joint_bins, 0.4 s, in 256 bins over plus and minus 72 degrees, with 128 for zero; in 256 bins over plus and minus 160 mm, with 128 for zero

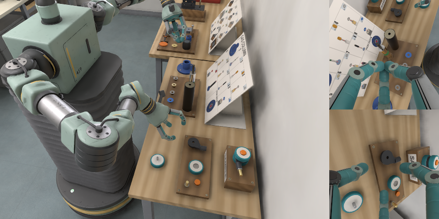R joints 92 32 -110 131 64 -87 170, 492 -67 127, 59 20 -79, 71 -58 39, 62, tips 0 -39 147, 34 19 147, -34 19 147. L joints 65 81 -40 130 -104 83 -104, 422 290 310, 47 -47 -74, -66 -75 6, 0, tips 0 9 147, 6 -4 148, -7 -4 148. Torso joints 328. Base. Camera 598 -635 836, -17 67 -72, 96 26 1

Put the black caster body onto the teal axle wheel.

128 128 128 129 128 127 129 112 128 128 128 128 128 128 128 128 128 128 128 128 129 128 128 129 0 128 126 126 124 131 126 131 130 126 128 148 150 123
